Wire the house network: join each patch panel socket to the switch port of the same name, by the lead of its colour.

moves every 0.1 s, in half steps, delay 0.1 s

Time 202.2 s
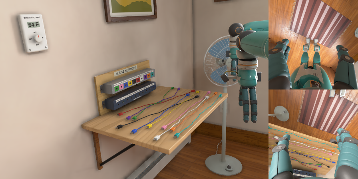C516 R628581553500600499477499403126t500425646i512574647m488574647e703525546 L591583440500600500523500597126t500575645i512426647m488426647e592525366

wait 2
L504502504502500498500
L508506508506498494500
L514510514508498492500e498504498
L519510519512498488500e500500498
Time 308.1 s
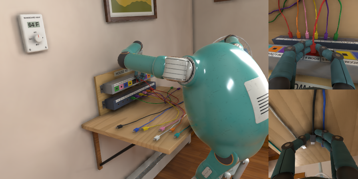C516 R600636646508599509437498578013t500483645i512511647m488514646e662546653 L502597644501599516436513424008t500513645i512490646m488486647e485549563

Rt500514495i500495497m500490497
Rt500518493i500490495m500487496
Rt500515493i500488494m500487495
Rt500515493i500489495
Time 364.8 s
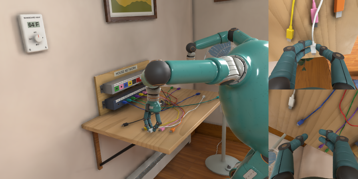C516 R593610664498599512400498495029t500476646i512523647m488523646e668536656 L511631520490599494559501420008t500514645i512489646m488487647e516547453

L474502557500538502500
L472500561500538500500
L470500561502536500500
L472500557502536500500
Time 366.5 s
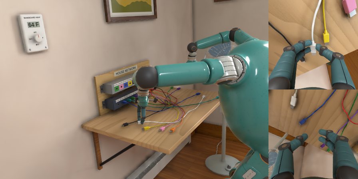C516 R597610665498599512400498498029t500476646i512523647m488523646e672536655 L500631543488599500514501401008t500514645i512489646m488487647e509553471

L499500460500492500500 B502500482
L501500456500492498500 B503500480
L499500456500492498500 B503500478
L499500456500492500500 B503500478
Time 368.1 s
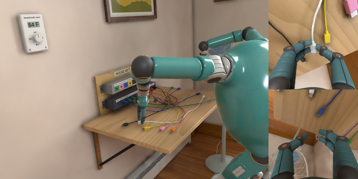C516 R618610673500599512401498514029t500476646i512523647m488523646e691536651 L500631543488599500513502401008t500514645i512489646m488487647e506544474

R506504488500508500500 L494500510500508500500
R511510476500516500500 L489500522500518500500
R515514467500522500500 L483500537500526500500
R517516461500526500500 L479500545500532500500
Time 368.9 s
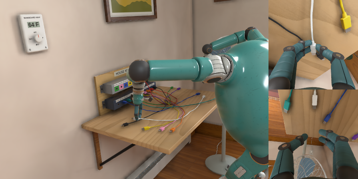C516 R625615659504599512410498545029t500476646i512523647m488523646e695536650 L493632558489599505474502403008t500514645i512489646m488487647e502550484

R519516457498528500500 L476500551500538500500
R519518457500530500500 L476498555500536502500
R521518457500530500500e504498498 L478492567500534502500
R519516457500528500500 L479484577502532500500
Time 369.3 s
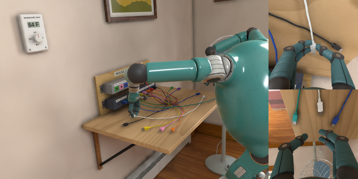C516 R629619650506599511422498563029t500476646i512523647m488523646e697537649 L487631571491599508449502414008t500514645i512489646m488487647e500555494

R519516457500528500500 L477472583504528498500
R521518457498528500500 L473464581506524498500e500502568
R519516459498528500500 L466466571506520496500
R517516461500528500500 L460478557506514496500
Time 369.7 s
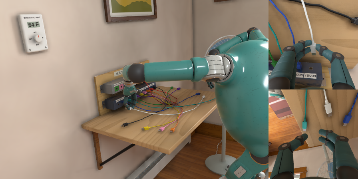C516 R633622641508599509437498578029t500476646i512523647m488523646e697537649 L481624588495599512434506425008t500514645i512489646m488487647e500556509

R515514467500522500500 L459494539504508496500
R509508478500516500500 L467500527
R506504488 L482502515
L494500504
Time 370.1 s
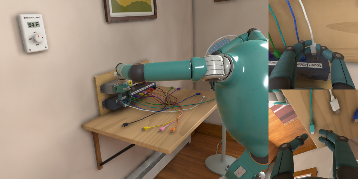C516 R636624635509599508448498585029t500476646i512523647m488523646e697538650 L475624595498599514431509428008t500514645i512489646m488487647e501558517

hold
hold
hold
L490502502504500502500
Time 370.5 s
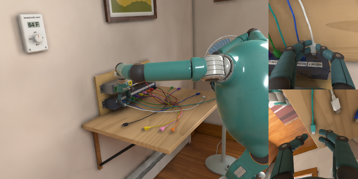C516 R636624635509599508447498585029t500476646i512523647m488523646e698538649 L474624594497599514431508428008t500514645i512489646m488487647e501558516

L482500505506502502500
L480500507504502502500
L482500509502500502500
L484500511
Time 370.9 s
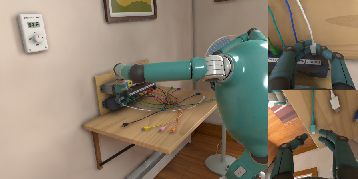C516 R636624635509599508447498585029t500476646i512523647m488523646e698538649 L471624596496598517431510428008t500514645i512489646m488487647e501559517

L486500510
L490498506502500500500
hold
hold
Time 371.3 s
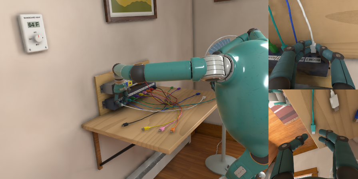C516 R636624635509599508447498585029t500476646i512523647m488523646e698538649 L469624597497598517431510429008t500514645i512489646m488487647e502560519

hold
hold
L490498508
L484498513
L480498515
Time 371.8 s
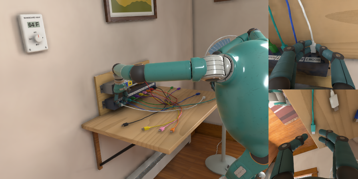C516 R636624635509599508447498585029t500476646i512523647m488523646e698538649 L469624597497599517431510429008t500513645i512489646m488487647e502560521

L479498517
L482498515
hold
hold
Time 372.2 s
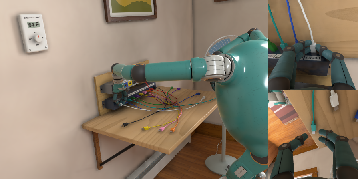C516 R636624635509599508447498585029t500476646i512523647m488523646e698538649 L468624598498599516431510429008t500513645i512489646m488487647e503560523

L488500508
L494500504
L498500500
L502500498
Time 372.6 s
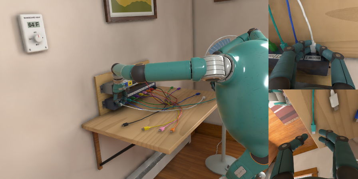C516 R636624635509599508447498585029t500476646i512523647m488523646e698538649 L468624598497599517431510429008t500513645i512489646m488487647e502560521

L502500500
L502500500
hold
hold
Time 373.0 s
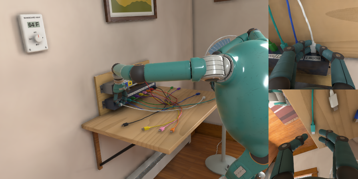C516 R636624635509599508447498585029t500476646i512523647m488523646e698538650 L468624598496598518431510429008t500513645i512489646m488487647e502560520

hold
R494518498500502500500t500502500i500499500
R490536496t500507498i500495499m500496499
R490544496t500502500i500498500m500499500
R492542496500502500500t500507498i500494499m500494499
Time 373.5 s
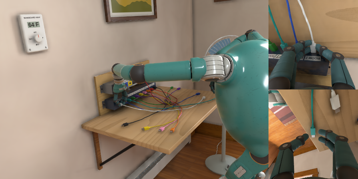C516 R634631635510599508448498585023t500481645i512520646m488521646e694542651 L468624598496598518431510429008t500513645i512489646m488487647e502560520

R496536498t500499501i500499501m500498501e480516507
R500528500t500504499i500497499m500497499e490510504
R500516500t500497501i500501500m500500501e494506502
R500506500t500498501
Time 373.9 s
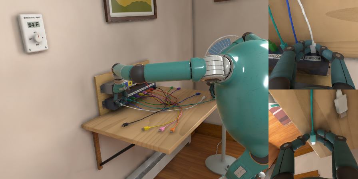C516 R633637635510599508449498586018t500482644i512518646m488518646e691544652 L468624598496598518431510428008t500513645i512489646m488487647e502560520

Ri500502501m500501501
Rt500497501
Ri500502502
Rt500496502i500503502
Rt500496502
Rt500496502
Rt500502501i500498501m500495500
R502502498t500504501i500496501
Rt500505500m500494500
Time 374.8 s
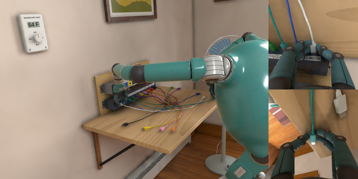C516 R633636634509599508449498586018t500482646i512517647m488517647e691544652 L468624598496598518431510428008t500513645i512489646m488487647e502560520

Rt500506500i500494500m500494500
Rt500501499i500494499m500499499
R502502498i500494499m500500499
Rt500502499i500499500m500497499
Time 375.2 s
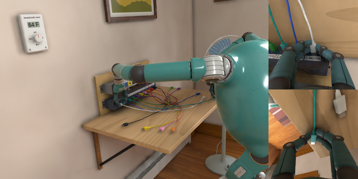C516 R633636634509599508449498586011t500485646i512513647m488515647e691544652 L468624598496598518431510428008t500513645i512489646m488487647e502560520

Rt500509497i500496498m500492498
Rt500515494i500492497m500488496
Rt500518492i500488495m500485494
hold
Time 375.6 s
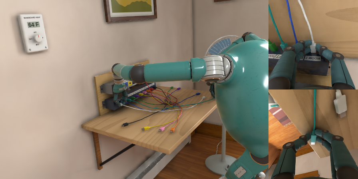C516 R633636634509599508449498586009t500487645i512512646m488514647e691544652 L468624598496598518431510428008t500513645i512489646m488487647e502560520

hold
hold
hold
R498478500500498500500 Lt500486494i500509496m500513495
R494458502500494500500 Lt500495497i500501498m500504497
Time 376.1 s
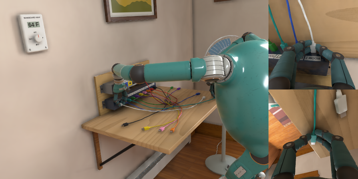C516 R633635634510599508448498586008t500487645i512512646m488514647e691544652 L468624598496598518431510428008t500514645i512489646m488487647e502560520

R476458511500482500500 Lt500506500i500492500m500494499
R461472517500470500500 L502496498t500510501i500489501m500491500
R451482522500464500500 L506480494t500510501i500489501m500490500e498482492
R449488522500462500500 L512464490500498500500i500494500m500494500
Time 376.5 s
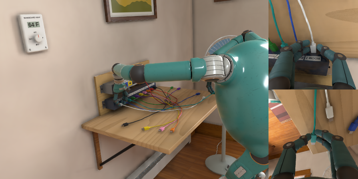C516 R626628638508599510433498574008t500487645i512512646m488514647e688541652 L469622597496598517431510428025t500522646i512479646m488479647e502558519

R451490522500462500500 L530460485498488500500t500502500i500498500m500498500
R451492522500462500500 L549470482496478500500
R451488522500464500500 L559480484496470500500
R451488522500464500500 L561490484496466500500
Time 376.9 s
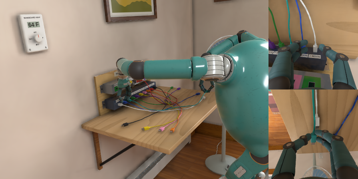C516 R615626642505599511415498553008t500487645i512512646m488514647e680541653 L478615594493599515442508419030t500524646i512477646m488477647e501554513

R451490522500462500500 L559498478494466500500
R451490522500462502500e464494499 L555504472494466500500
R451490524502462502500 L553514468496466498500
R451488524502462500500 L549522466496466498500e499494482
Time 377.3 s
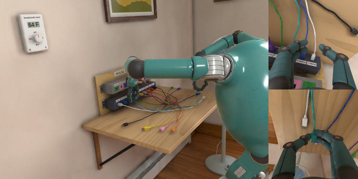C516 R604623647501599512404498526008t500487645i512512646m488514647e673540653 L490616588489599510464505407029t500524646i512477646m488477647e500552508

R451488522500464500500 L545528470494466498500
R451490522500464500500 L537528475496470498500
R453494522500464500500 L525528481496478498500
R457490519500466502500 L512520490498484500500
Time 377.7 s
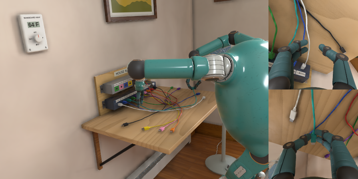C516 R593621652498599512400498499008t500487645i512512646m488514647e666541653 L498621582488599504485503401029t500524646i512477646m488477647e500552506

R466492515500474500500 L508512498
R478496511502482500500 L502504500
R488496504
R496498502
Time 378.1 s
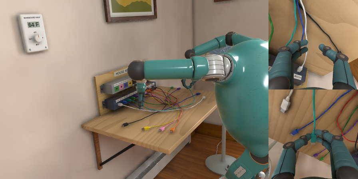C516 R588620654496599512401498485008t500487645i512512646m488514647e662541653 L499623582488599503489502401029t500524646i512477646m488477647e500553506

L500500500
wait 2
R502500500 B500500501
R506500502 B500500502
R510500504500502500500 B500500504
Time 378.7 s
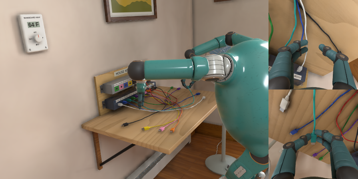C516 R588620654496599512401498485008t500487645i512512646m488514647e662541653 L499623581488599503489502401029t500524646i512477646m488477647e500553506

R512500504 B501500506
R514500504498502500500 B501500508
R516500505498504500500 B501500509
R520500505500506500500 B501500510
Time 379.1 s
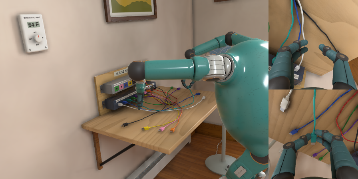C516 R588620655496599511401498485008t500487645i512512646m488514647e662541654 L497623579488599503491502400029t500524646i512477646m488477647e500553503

R524500507 B501500512
R528502507500506498500 B501500514
R530500509500508500500 B501500515
R532500509500506500500 B501501516
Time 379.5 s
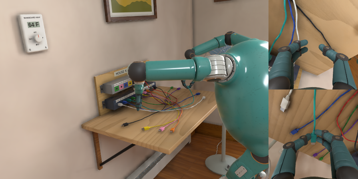C516 R588620655496599512401498485008t500487645i512512646m488514647e662541656 L495623573488599503495502400029t500524646i512477646m488477647e501553498

R534500509500506500500 B501501517
R536500509500508500500 B501500519
R538500511500508500500 B501500520
R540500513500508500500e536492501 B501500521
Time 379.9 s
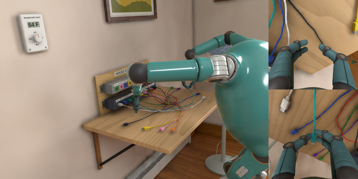C516 R588620654496599512401498485008t500487645i512512646m488514647e662540658 L492623565488599502501502400029t500524646i512477646m488477647e502553490

R542500513500510498500e534488499 B502500521
R542500511500510498500 B502500522
R544498513500510500500 B502500523
R548504512498510500500 B502500524
